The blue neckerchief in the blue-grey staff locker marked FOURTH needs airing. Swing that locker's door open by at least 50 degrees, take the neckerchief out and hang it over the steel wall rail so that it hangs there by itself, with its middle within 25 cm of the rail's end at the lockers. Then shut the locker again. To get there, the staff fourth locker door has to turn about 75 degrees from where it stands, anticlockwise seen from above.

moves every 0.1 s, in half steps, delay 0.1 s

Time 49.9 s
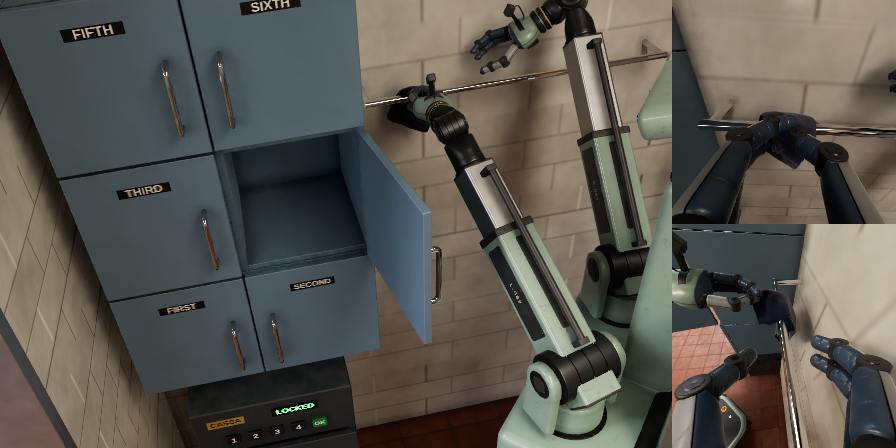C538 R575690645417556501493489599059t500461645i512537646m488537646e628674627 L536701628483517597599500517000t500501645i512506643m488490648e554705550

R494516501 L501560490
R496514500501500497500 L499556498
R494512499501500497500 L498552504
R494510499 L497542507
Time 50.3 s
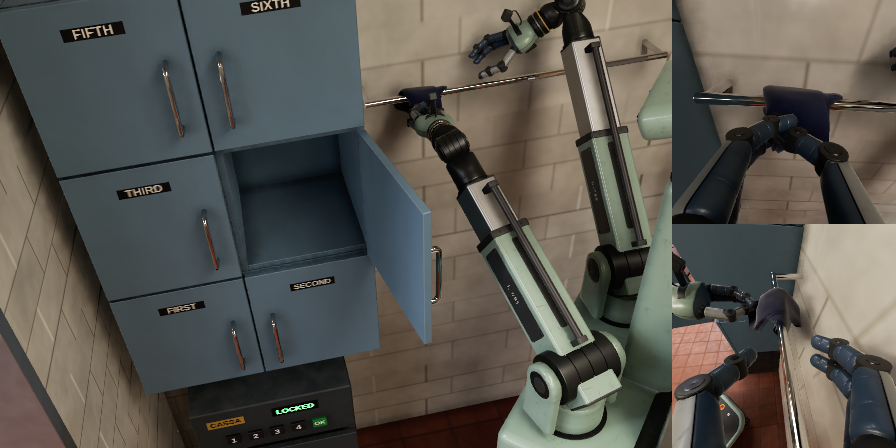C538 R574693645418557502494488599059t500461645i512537646m488537646e627676626 L536712626483517597599500517000t500501645i512506643m488490648e555714547

R497506499501500497500 L499536506
R497502499 L498524504
hold
hold
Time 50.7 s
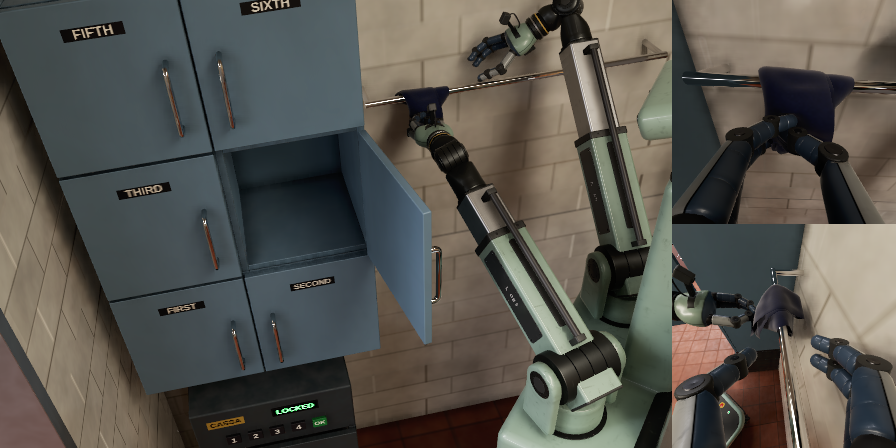C538 R574695645419558502494488599059t500461645i512537646m488537646e626677626 L536719627483517597599500517000t500501645i512506643m488490648e555720548

hold
L499498498
hold
hold
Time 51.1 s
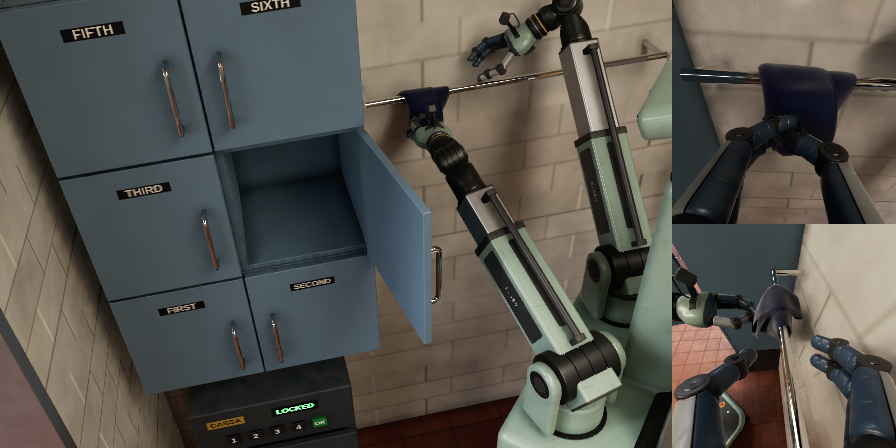C538 R574695645419559502494488599059t500461645i512537646m488537646e626677626 L536719627483517597599500517000t500501645i512506643m488490648e555720548

hold
hold
hold
hold
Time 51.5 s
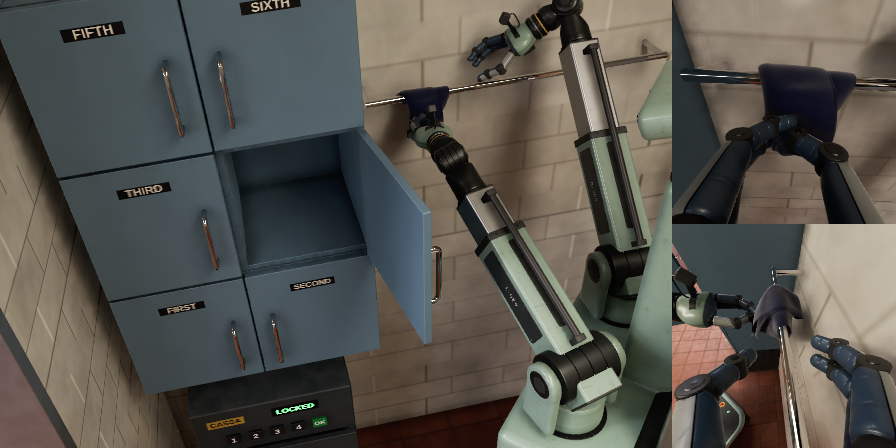C538 R574695645419559502494488599059t500461645i512537646m488537646e626677626 L536719627483517597599500517000t500501645i512506643m488490648e555720548

hold
hold
hold
hold
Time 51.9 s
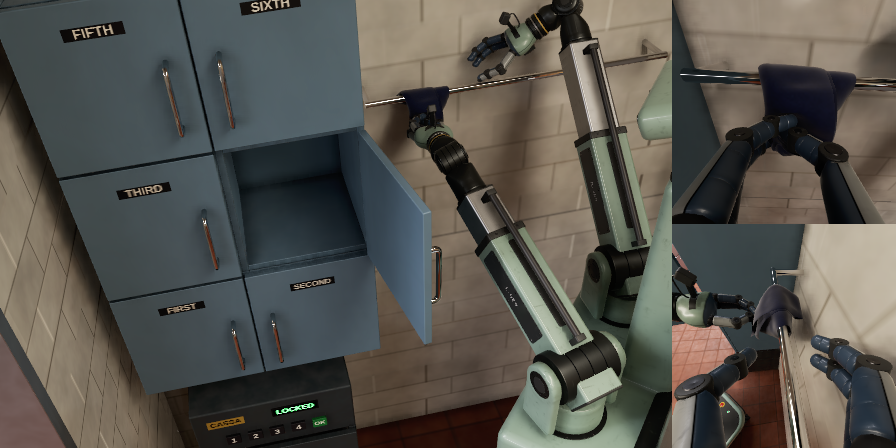C538 R574695645419559502494488599059t500461645i512537646m488537646e626677626 L536719627483517597599500517000t500501645i512506643m488490648e555720548

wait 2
L499490498
L498480501
L498468504
L497462507
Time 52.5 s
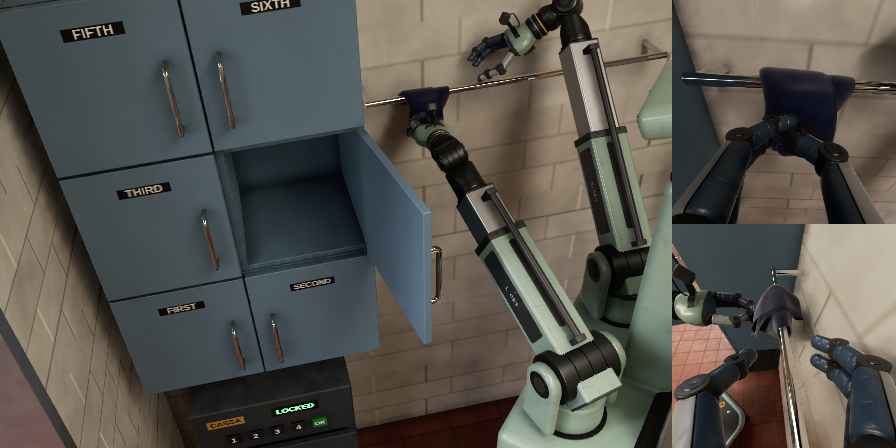C538 R574695645419559502494488599059t500461645i512537646m488537646e626677626 L536717627483517597599500517000t500501645i512506643m488490648e555719548

L498458508
L496458509
L497458511
L497460511
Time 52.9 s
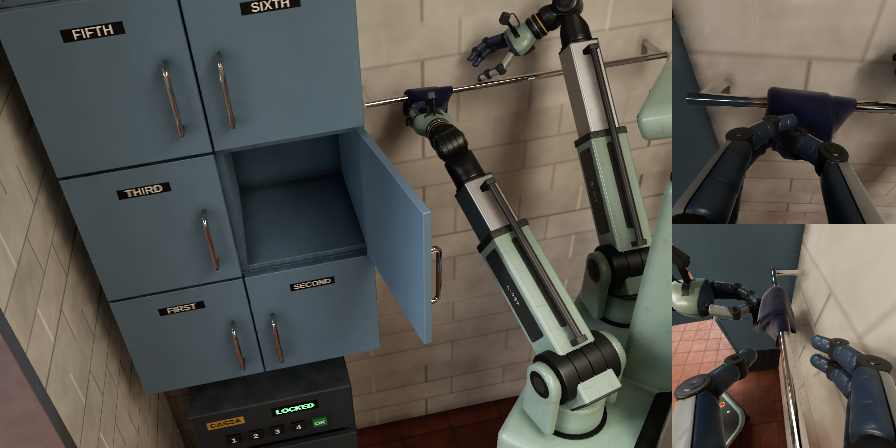C538 R574695645419559502494488599059t500461645i512537646m488537646e626677626 L535711629483517597599500517000t500501645i512506643m488490648e554714550

L497462511
L498466508
L496474505
hold
